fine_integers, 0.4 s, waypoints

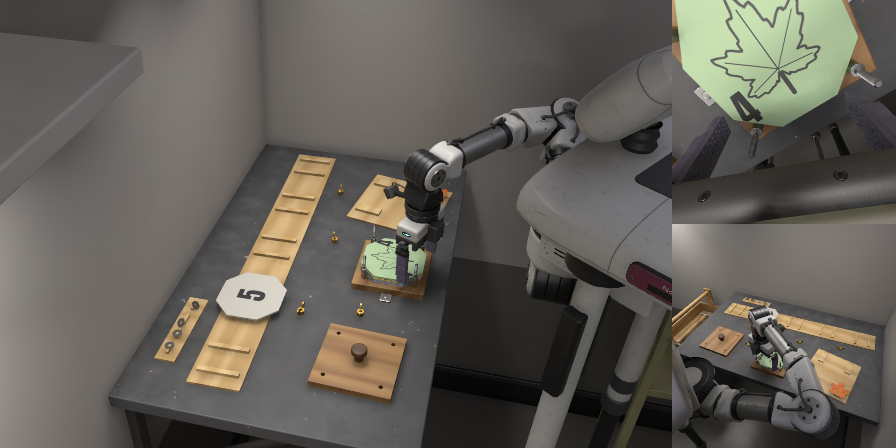R 505 85 54, 0 -1 -100, 23 -97 1, 110. Base. Camera -222 960 987, 60 -53 -60, -66 -75 1
50512,8528,5436,31106,3638,40,11000,0,0,0

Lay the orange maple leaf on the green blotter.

51826,6732,9379,31091,3893,54,8700,-2,0,0
